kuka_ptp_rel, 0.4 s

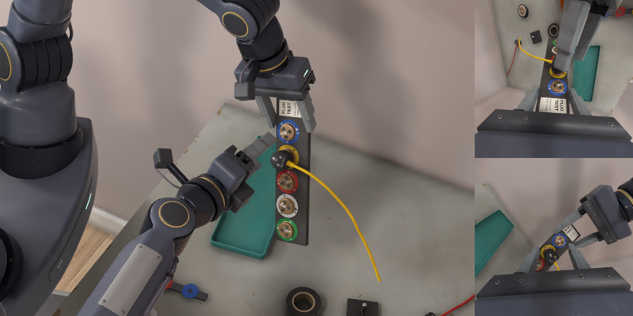R joints 37 76 70 118 19 -15 0, 484 85 279, 44 89 -16, 34 0 94, 57. L joints -35 26 -24 95 -19 49 96, 524 144 302, 31 2 -95, -91 28 -29, 59. Torso joints 557. Base. Camera 593 -661 1079, -13 67 -73, 98 19 0

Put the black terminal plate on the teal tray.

R: PTP_REL {A1 -1.59, A2 20.58, A3 6.43, A4 6.81, A5 -13.63, A6 -25.55, A7 6.44}
R: GRIP(62.4)
L: PTP_REL {A1 -1.16, A2 0.69, A3 -2.76, A4 -3.33, A5 1.46, A6 6.20, A7 8.27}
L: GRIP(49.5)
